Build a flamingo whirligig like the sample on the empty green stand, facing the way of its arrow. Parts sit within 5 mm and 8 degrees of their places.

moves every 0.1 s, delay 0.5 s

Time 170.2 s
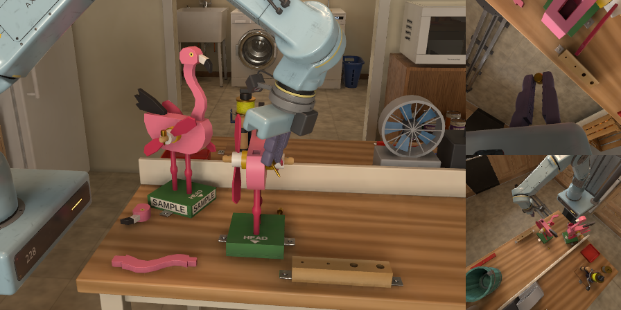C522 R517571425474595515568507573011e459485439

R507514544520499518500e527555492
R502519540516500514500
R499518530511500510500
R498510516506500505500
hold
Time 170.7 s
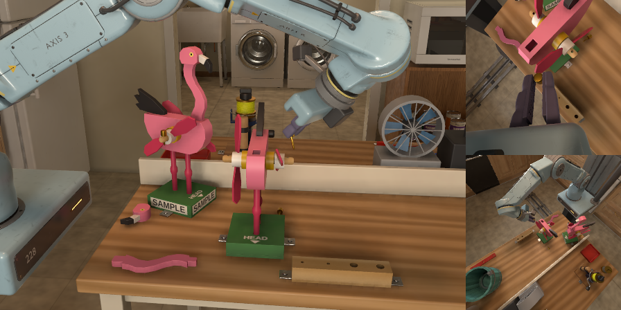C522 R526565439445572543565504576011e474504422

R499501501
hold
hold
R500502501
R500504501
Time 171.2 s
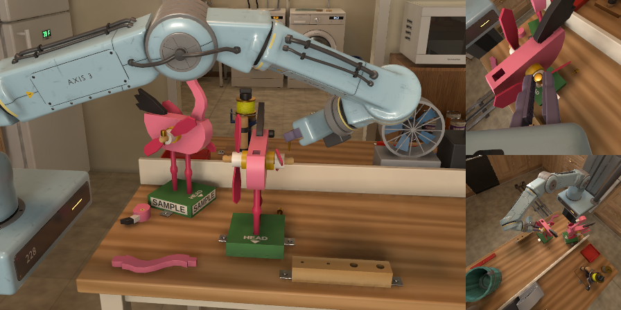C522 R527573454433550555564500577011e483523421

R500506500
R500506500
R499506500
R499505501
R499505500
R500506500
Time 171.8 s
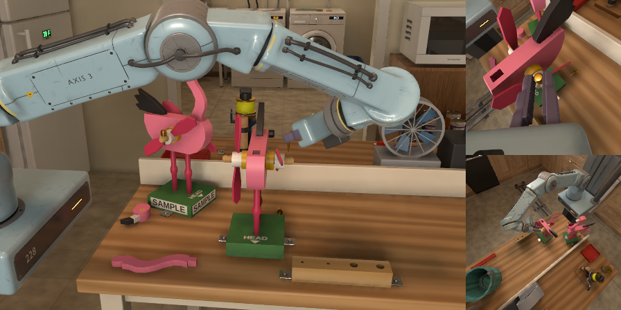C522 R527573454433550555564500577011e483524421

R500506500500500501500
R501505500500500503500
R502504500501500503500
R502505500501500502500
R500505500
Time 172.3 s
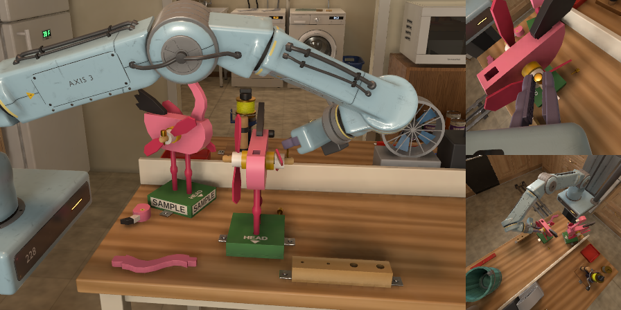C522 R527577454433550555564500577011e483524421

R499506500500500498500
R499504500499500496500
hold
hold
hold
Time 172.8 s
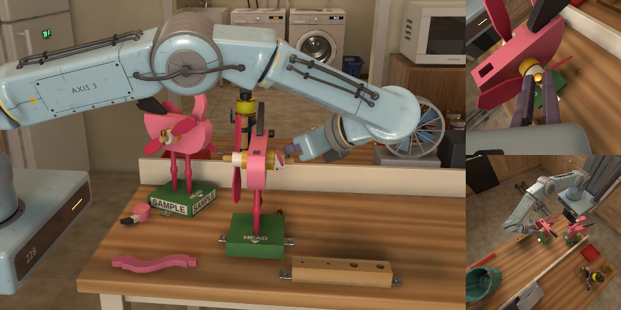C522 R527579454432547556564502577011e485529421

hold
R500500500500500500512
hold
hold
hold
